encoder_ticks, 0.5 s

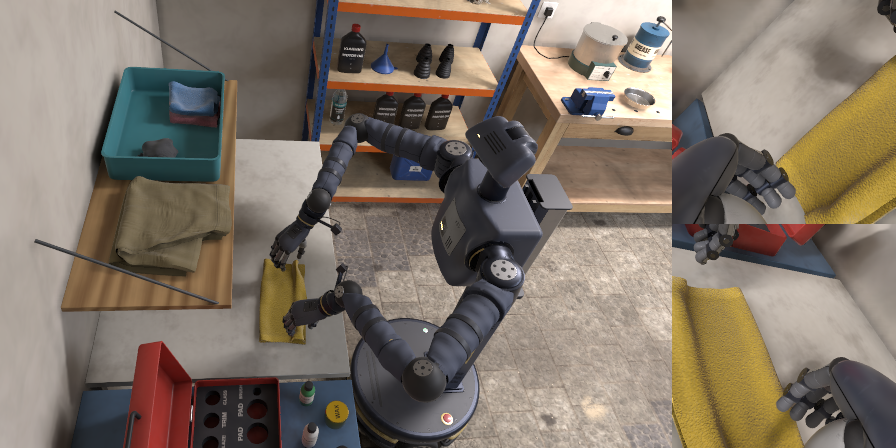R joints 81 41 -99 104 57 -46 38, 549 -82 888, 0 0 -100, 79 62 0, 56, tips 15 12 124, 21 82 126, 4 82 125, -13 83 121, -27 85 110. L joints 83 48 -102 115 41 -61 74, 527 147 889, 0 0 -100, -99 17 0, 32, tips 15 -23 124, 21 -70 126, 4 -70 125, -13 -71 122, -27 -73 109. Torso joints 694. Base. Camera 689 950 2204, -17 -66 -73, -99 10 13
2974,2510,923,3233,2699,1525,2484,56,15,12,124,21,82,126,4,82,125,-13,83,121,-27,85,110,2988,2589,888,3362,2518,1349,2887,32,15,-23,124,21,-70,126,4,-70,125,-13,-71,122,-27,-73,109,694,0,0,2048

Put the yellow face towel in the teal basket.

2989,2450,913,3125,2947,1595,2113,55,15,11,124,21,82,126,4,82,125,-13,83,121,-28,84,110,2997,2605,893,3379,2529,1343,2879,32,15,-22,124,20,-70,125,5,-70,125,-13,-71,122,-27,-73,109,694,0,0,2048
